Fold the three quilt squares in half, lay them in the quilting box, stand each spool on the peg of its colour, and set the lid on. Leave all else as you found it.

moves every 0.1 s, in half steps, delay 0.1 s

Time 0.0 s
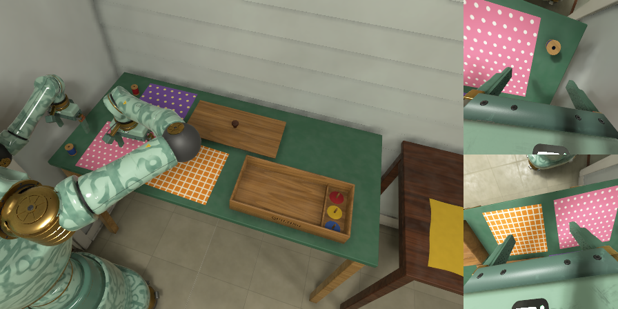C554 R423710408500600500404500527110e474639358 L347736452499600500404499527110e312705394

hold
B500498499
B501492498
B502485496
R504500499 L504498499 B502477494
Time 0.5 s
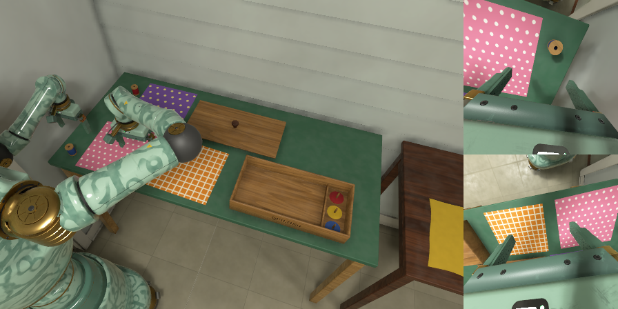C554 R426710407500600500404500527110e477639357 L350736452500600500404500528110e315705394

B503469492
B504462491
B505456489
B505451487
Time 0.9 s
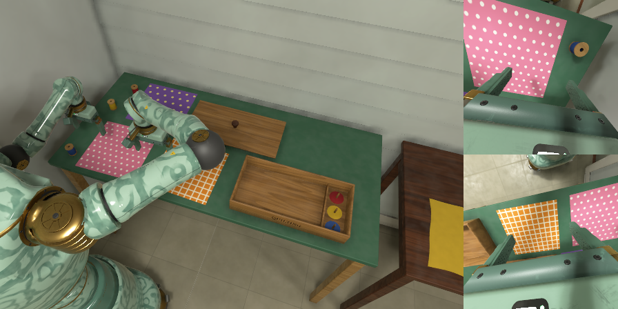C554 R441710403500600500404500529110e489639353 L367736449500600500405500530110e327705393

B505447486
B505443485
B505441485
B506438484
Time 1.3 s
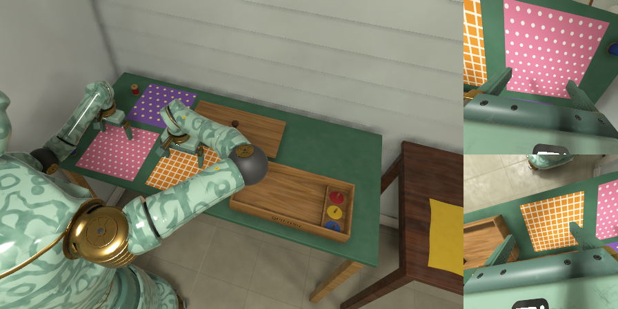C554 R472710394500600500406500534110e518639340 L399736443499600500406500534110e359705388

B506437484
B506438484
B505440484
B505443485
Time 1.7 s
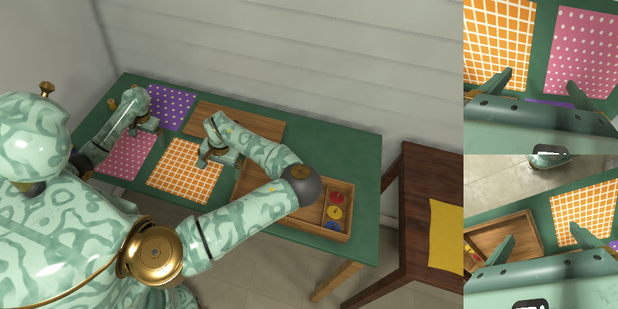C554 R498710384500600500407500538110e539639330 L428736437499600500408499538110e382705384

B505447486
B505450487
B505455488
B504462490
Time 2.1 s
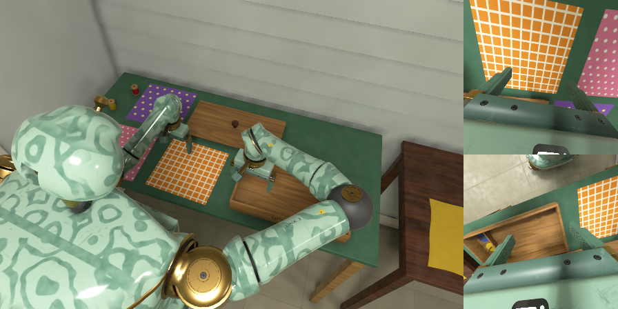C554 R523710373500600500409500542110e562639317 L455736429499600500409499542110e408705378

B503468492
B502475494
B502483495
B501491497
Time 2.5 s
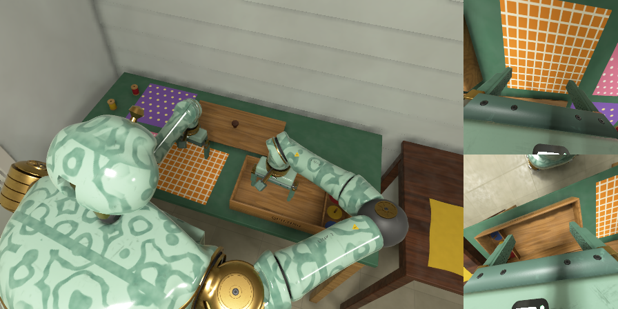C554 R538710367500600501410499544110e578639308 L471736424499600500410499544110e425705374

hold
hold
hold
hold
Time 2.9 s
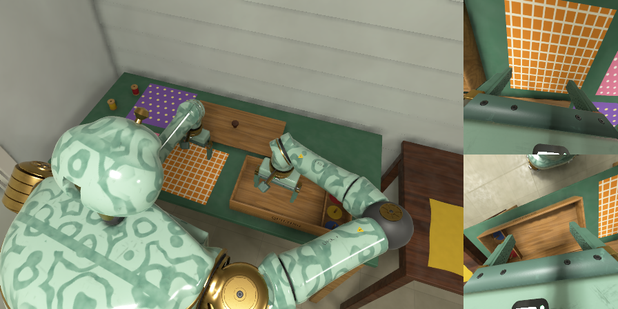C554 R538710366500600500410500544110e579639308 L471736424499600500410500544110e426705373

hold
Le488498511
Le466492530
Le449482547
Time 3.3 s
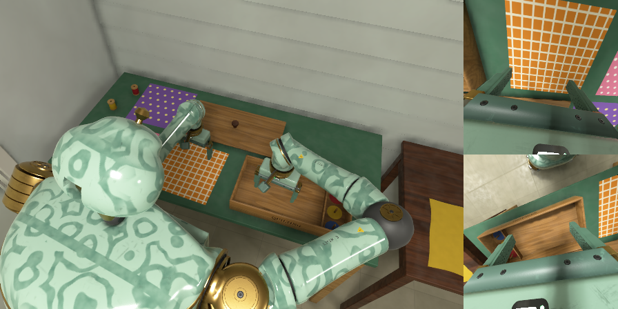C554 R538710366500600500410500544110e579639307 L471736423499600500410499544110e425705374

Le446474551
Le449468553
Le452462552
Le458458551
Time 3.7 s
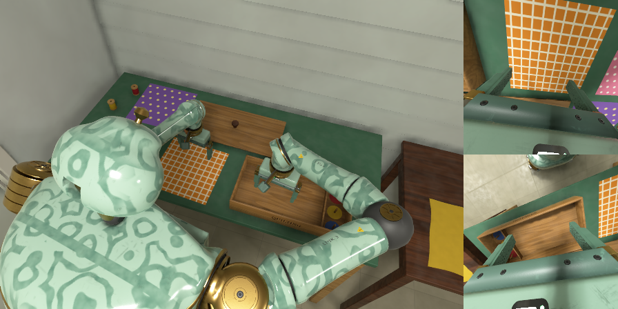C554 R538710366500600500410500544110e579639307 L471736424499600501410499544110e412698387

Le464454547
Le469450544
Le474446541
Le482460529
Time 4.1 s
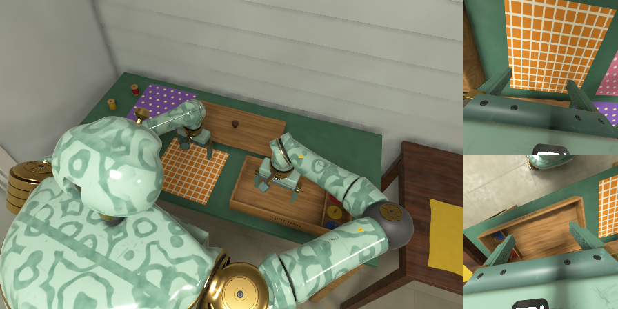C554 R538710366500600500410500544110e579639307 L471736424499600501410499545110e405688396

hold
hold
hold
hold
L500498498
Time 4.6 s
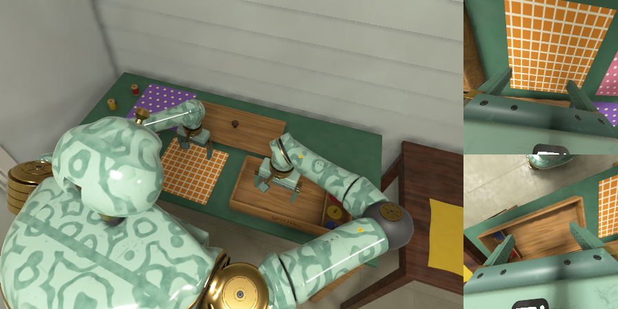C554 R538710366500600500410500544110e579639308 L471736423500600500410500545110e404686398

R500498500
Re502506500 Le497506507
Re504510499 L500498500e498510511
R500498498e504512499 Le497512513
Re504510499 Le497512515
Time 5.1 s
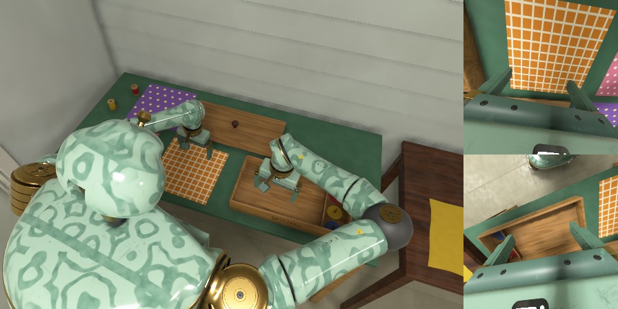C554 R538710366500600500410500544110e579640307 L471736424500600500411500545110e404687399

R498496498e504514499 L498496498e497516515
Re506518501 Le496516517
Re506520501 Le497516521
Re506520501 Le497516523
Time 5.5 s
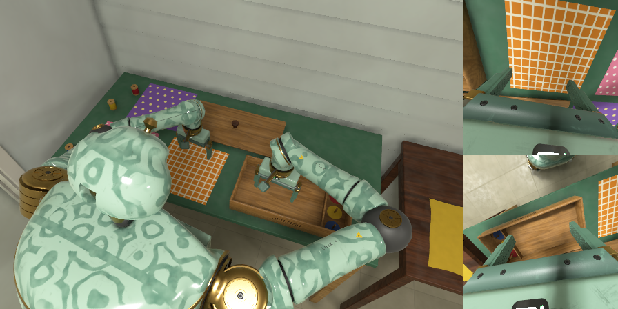C554 R538710366500600500410500544110e580644307 L471735423500600500410500545110e403691403

Re506522501 Le497516523
Re506522501 Le499516523
Re506522501 Le499514523
Re505522503 Le500512525
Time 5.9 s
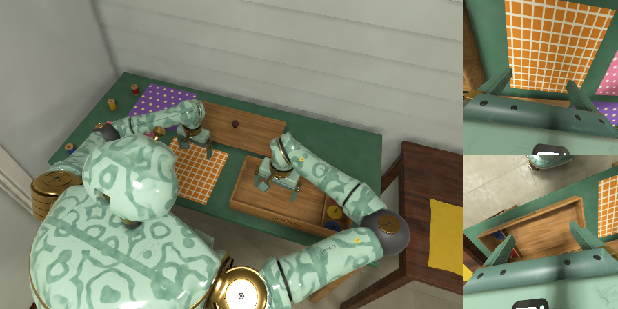C554 R538710366500600501410500544110e582649308 L471735423500600500411500545110e402694408

Re505522503 Le500512525
Re505524503 Le500512525
R498498500e505524505 Le500510525
Re505524505 Le500510525
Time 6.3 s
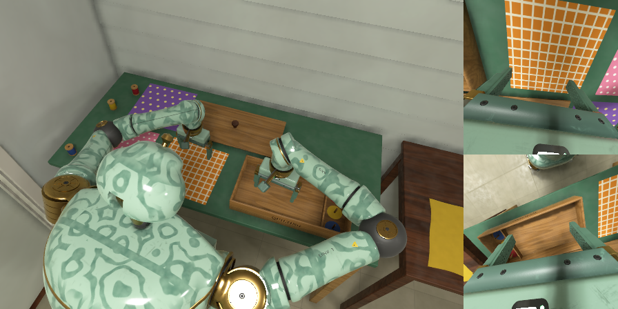C554 R538709366500600501410500544110e583654308 L471735424500600500410500544110e402697413

Re505526505 Le501510524
Re505526505 Le501510524
R500500500e505524505 L500500498e501510522
Re505524505 Le501510522
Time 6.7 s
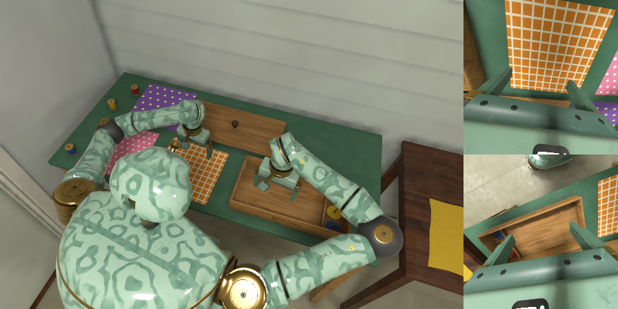C554 R538710366500600500410500544110e584659309 L471735423500600500410500544110e402699418

Re505522505 Le503508520
Re503520503 Le502506516
Re503516503 Le503504512
R500500498e503512503 L498500500e502504510
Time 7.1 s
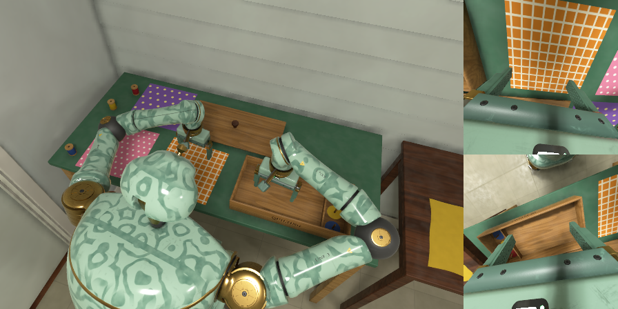C554 R538709366500600500410500544110e585663310 L471735423500600500410500545110e402701422

R500502500 L498502500e501504506
Le501502504
hold
hold
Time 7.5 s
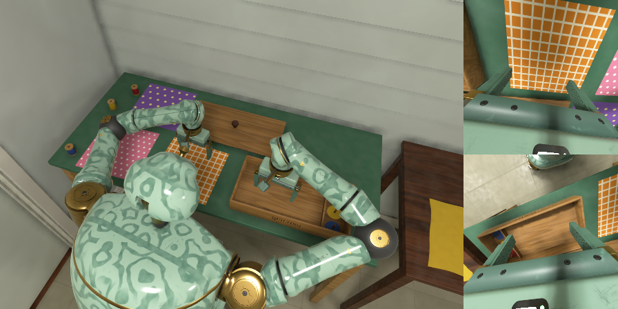C554 R538710366500600500410500544110e585665311 L471735424500600500410500544110e402701423

hold
hold
R493504504500506502500 L496500499500506500500
R484508512500512502496 L490500500500512500496
R473514525500522500500 L482500504500520500500
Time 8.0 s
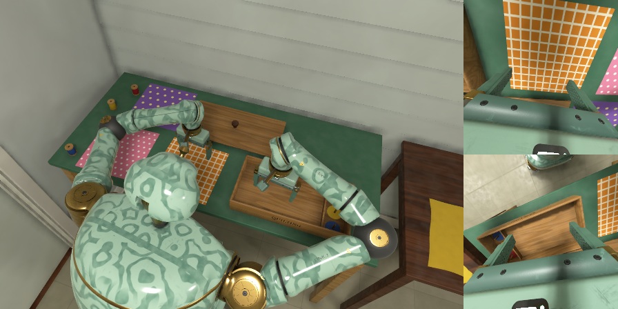C554 R537711367499600500412499548110e584665313 L470736424500600500412500548106e401701423

R461518534500530498492 L477500505500530500496e477498499
R456520539500534500500 L471500507500536500500e473498498
R454520541500536500489 L471500507500536500497e473500498
R454522541500538500500 L470498505500536500500e472502496
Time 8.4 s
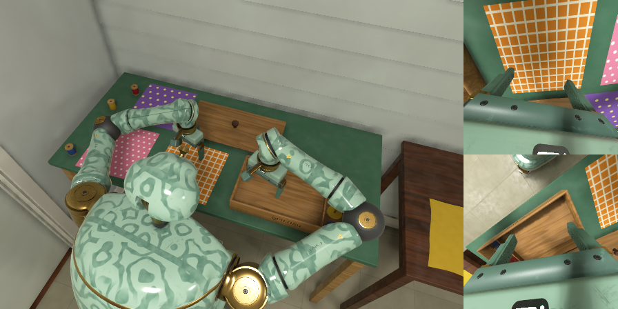C554 R528715376500600500426500568099e580666325 L465736425500600500427500568099e396702422

R454522541500538500496 L470500505500536500497e472502496
R454522541502538502500 L469500507500538500500
R454522541502536502497 L469500507500538500496
R454522541500536500500 L471498507500538500500e472494494
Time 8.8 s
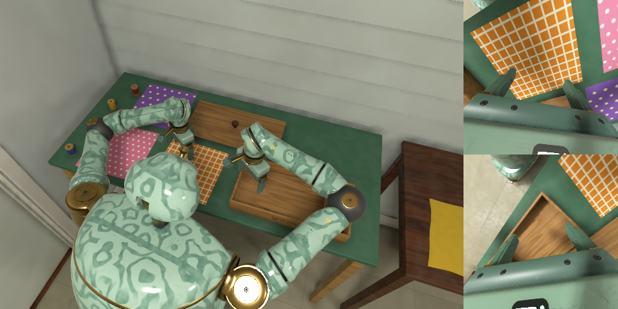C554 R519719384500600500445500584092e575668334 L459736427500600500446500584092e391702422

R456522539500538500497 L470498505500536502497e472488494
R456522539502538500500 L470498505500536502500e474496494
R454522541502538500496 L471500507500538500496
R455522543500536500500 L471500507500538500500
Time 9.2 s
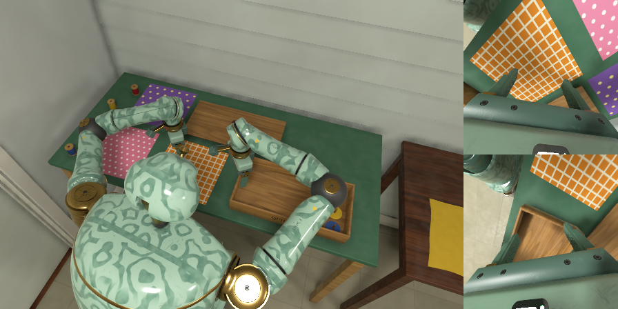C554 R508725393500600500474500597085e565672348 L452735428500600500474500597085e384702420

R454522541500536500497 L470500505500536500497e473496492
R454522541502538500500 L471498507500536500500
R454522539502538500496 L471498507500536500496
R454522541502538502500 L470498505500538500500
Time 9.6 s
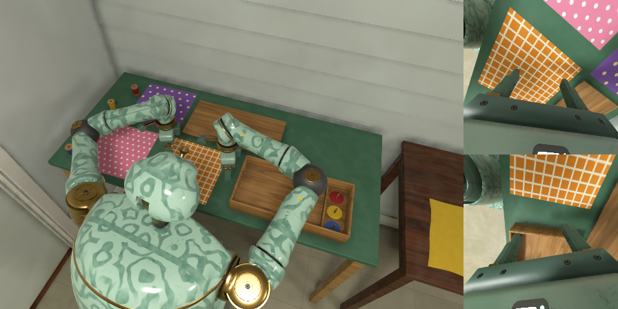C554 R498730402500600499502501600078e555676356 L446735430500600500501500600078e378703418

R454522541502536502500 L468500505500538500500e473496488
R456520539500534500500 L471500507500536500500e475490489
R459518536500532500496 L475498506500532500496e477494491
R469514528502526500500 L481498504500524500500
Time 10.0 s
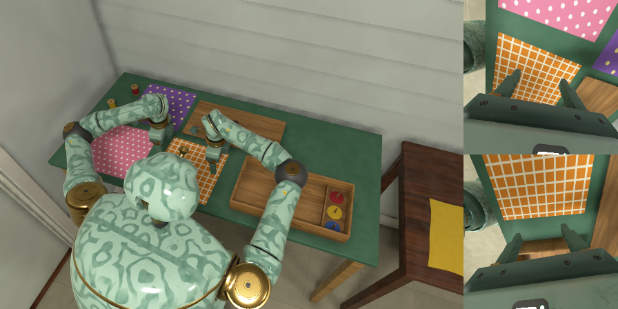C554 R488734411500600499528501596074e543680363 L440735431500600500528500596074e372702415

R481508517502516500500 L488498501500516500500
R491504506502508500500 L494498499
hold
L500500500500500500500
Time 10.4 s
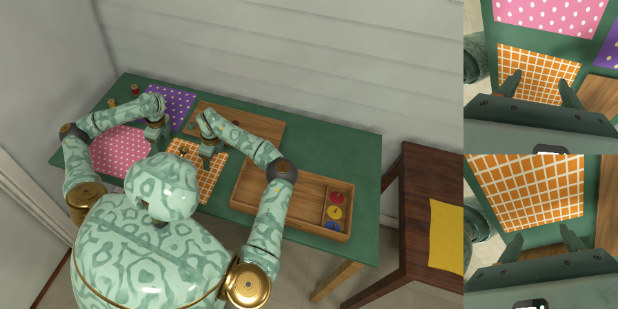C554 R486736413500600500535500594074e540681364 L438735432500600500535500594074e371702415

hold
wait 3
R500520498 L500520498
R500544498 L500546498
R499570496 L500574498
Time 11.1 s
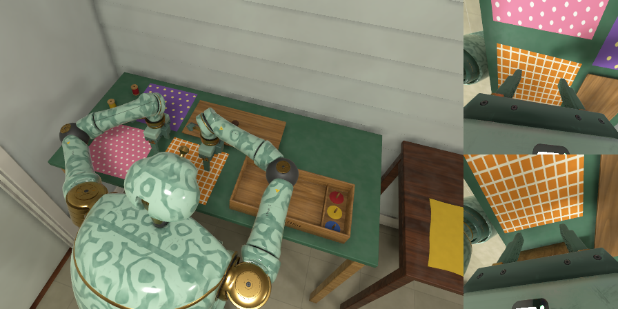C554 R486737413500600500535500594074e540682364 L438737431500600500535500594074e371703415

R499586496 L502588498
R499582496 L502584498e500560484
R497566497 L500566500
R499546496 L500544498
